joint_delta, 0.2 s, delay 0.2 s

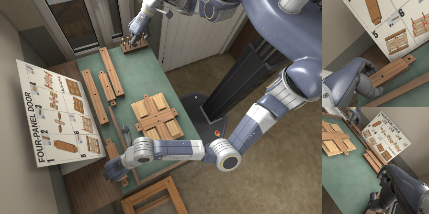R joints 91 57 -65 121 72 -89 -4, 388 -322 163, 0 0 -100, 94 34 0, 29, tips 16 16 107, 16 77 108, 6 44 74, -10 40 66, -21 39 59. L joints 18 58 -52 56 27 -64 27, 695 161 42, 0 0 -100, -100 -3 0, 47, tips 15 -16 124, 21 -77 125, 4 -78 125, -13 -79 121, -27 -81 109. Torso joints 541. Base. Camera 609 259 825, -23 -32 -92, -90 42 8

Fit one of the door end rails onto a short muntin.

R500500500500500500500501t500500500i500500500m500500499r500500500l500500500 L500500500501500500500489t500495500i500505500m500505500r500505500l500506500 B500500500
